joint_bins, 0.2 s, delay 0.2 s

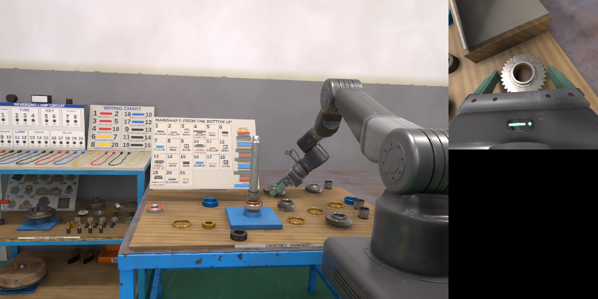R joints 4 81 32 51 62 84, 828 57 32, 27 67 -69, 93 -37 0, 107. Torso joints 484. Base. Camera -460 409 403, 98 -10 -16, -10 -99 3

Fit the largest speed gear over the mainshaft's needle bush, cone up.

128 128 128 128 128 128 191 128 128 128 128
